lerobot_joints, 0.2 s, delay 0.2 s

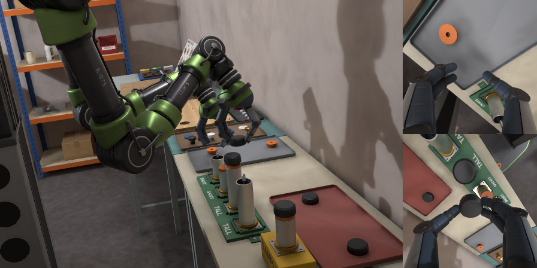R joints -31 9 113 -39 -106 -122, 476 -56 1030, -2 1 -100, -73 69 2, 34, tips 0 -25 144, 12 27 146, -12 26 146. L joints 10 1 104 34 -85 121, 500 234 919, -2 2 -100, 62 -79 -3, 47, tips 0 33 145, 12 -32 146, -12 -32 146. Torso joints 729. Base. Camera 68 -1099 1439, 27 91 -33, 94 -31 -10
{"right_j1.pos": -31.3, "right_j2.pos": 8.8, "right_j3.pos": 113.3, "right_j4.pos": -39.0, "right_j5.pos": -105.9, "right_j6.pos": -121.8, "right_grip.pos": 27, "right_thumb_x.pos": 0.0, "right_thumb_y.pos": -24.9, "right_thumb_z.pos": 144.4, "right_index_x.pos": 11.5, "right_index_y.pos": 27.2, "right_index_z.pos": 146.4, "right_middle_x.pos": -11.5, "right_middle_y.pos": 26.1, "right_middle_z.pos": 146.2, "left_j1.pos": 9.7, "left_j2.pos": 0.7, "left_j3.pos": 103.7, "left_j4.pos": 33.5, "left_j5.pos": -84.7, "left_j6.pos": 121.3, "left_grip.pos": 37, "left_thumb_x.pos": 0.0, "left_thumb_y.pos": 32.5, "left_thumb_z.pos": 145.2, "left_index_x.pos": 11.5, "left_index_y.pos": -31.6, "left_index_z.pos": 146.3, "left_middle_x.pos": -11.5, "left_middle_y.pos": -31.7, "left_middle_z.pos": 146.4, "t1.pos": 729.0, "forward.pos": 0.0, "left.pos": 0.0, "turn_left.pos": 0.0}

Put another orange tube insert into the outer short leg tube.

{"right_j1.pos": -39.3, "right_j2.pos": 7.2, "right_j3.pos": 106.5, "right_j4.pos": -39.8, "right_j5.pos": -103.9, "right_j6.pos": -110.7, "right_grip.pos": 16, "right_thumb_x.pos": 0.0, "right_thumb_y.pos": -4.9, "right_thumb_z.pos": 137.3, "right_index_x.pos": 11.5, "right_index_y.pos": 8.2, "right_index_z.pos": 140.4, "right_middle_x.pos": -11.5, "right_middle_y.pos": 8.2, "right_middle_z.pos": 140.4, "left_j1.pos": 19.4, "left_j2.pos": 5.3, "left_j3.pos": 94.5, "left_j4.pos": 36.3, "left_j5.pos": -86.5, "left_j6.pos": 110.9, "left_grip.pos": 37, "left_thumb_x.pos": 0.0, "left_thumb_y.pos": 32.8, "left_thumb_z.pos": 145.3, "left_index_x.pos": 11.5, "left_index_y.pos": -31.8, "left_index_z.pos": 146.3, "left_middle_x.pos": -11.5, "left_middle_y.pos": -31.9, "left_middle_z.pos": 146.4, "t1.pos": 729.0, "forward.pos": 0.0, "left.pos": 0.1, "turn_left.pos": 0.0}
